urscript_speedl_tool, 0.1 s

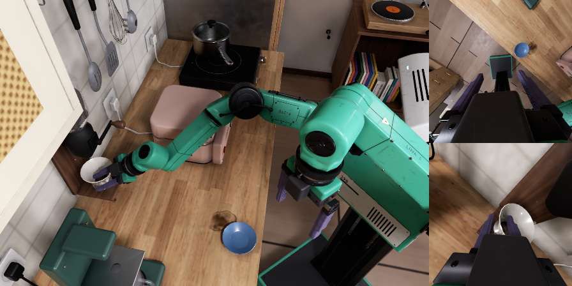R -356 841 562, -81 59 0, -29 -40 87, 30. L 155 547 297, 0 100 0, -55 0 84, 80. Camera 949, 0 76 65, 100 0 0

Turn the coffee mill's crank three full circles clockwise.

speedl(in_tool([-0.004, 0.003, -0.015, 0.00, 0.00, 0.00]), a=5) # right
rq_move(161) # right
speedl(in_tool([0.000, 0.000, 0.000, 0.00, 0.00, 0.00]), a=5) # left
rq_move(0) # left
